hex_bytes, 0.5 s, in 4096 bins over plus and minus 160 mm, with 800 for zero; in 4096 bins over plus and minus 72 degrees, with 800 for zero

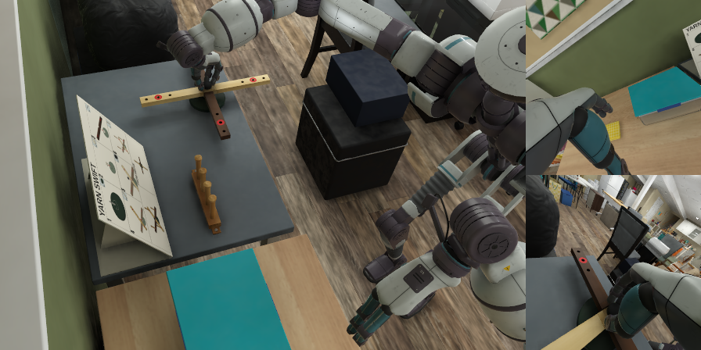R -110 1130 1280, 0 100 1, 58 -1 82, 25, tips 22 35 153, 33 78 153, 9 83 154. L 297 865 366, 0 100 0, 82 0 57, 119, tips 22 14 152, 30 -130 154, 6 -130 154. Base. Camera 1210, 6 78 62, 100 -8 0

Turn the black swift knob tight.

7F47F67FD8007F8522BBE8047D18038028238027FD8357FD800800800800800800000800800800800800800800800800800800800
